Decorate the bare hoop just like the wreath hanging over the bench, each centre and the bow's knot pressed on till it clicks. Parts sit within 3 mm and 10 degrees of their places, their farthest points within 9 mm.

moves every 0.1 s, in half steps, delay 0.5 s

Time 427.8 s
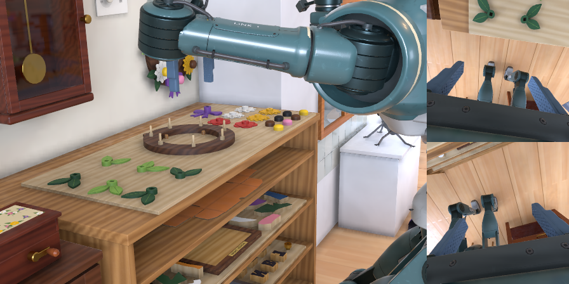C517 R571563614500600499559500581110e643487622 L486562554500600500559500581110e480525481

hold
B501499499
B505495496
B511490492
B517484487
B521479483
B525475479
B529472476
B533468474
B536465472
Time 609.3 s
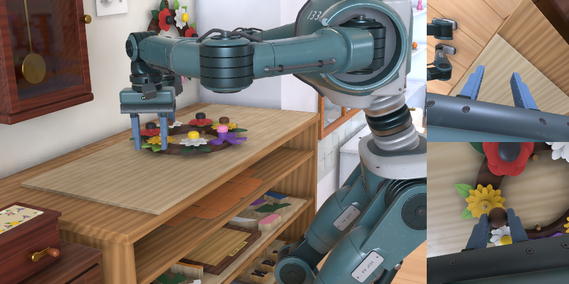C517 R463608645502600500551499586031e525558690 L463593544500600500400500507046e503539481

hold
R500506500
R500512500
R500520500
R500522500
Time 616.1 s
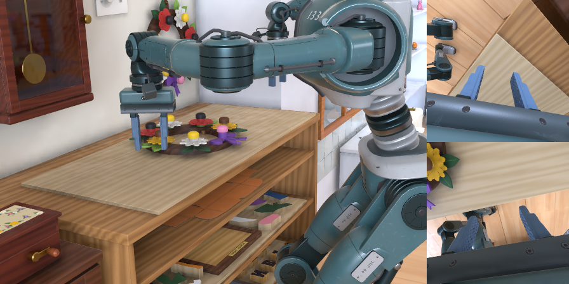C517 R548589690500600500551500586070e622524699 L463593545500600500400500507046e503539481

hold
hold
hold
hold
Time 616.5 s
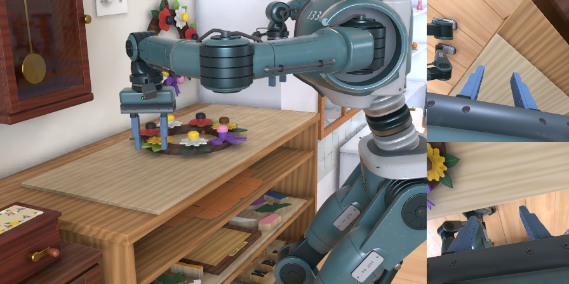C517 R548589690500600500551500586070e622524699 L463593545500600500400500507046e503539481

hold
hold
hold
hold
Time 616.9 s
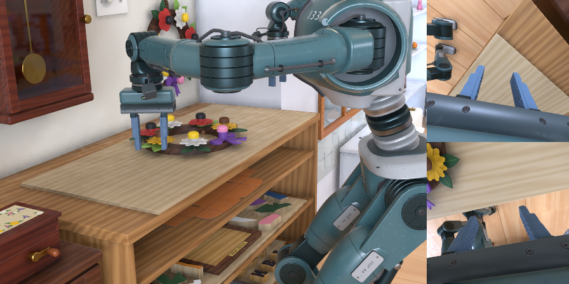C517 R548589690500600500551500586070e622524699 L463593545500600500400500507046e503539481

done
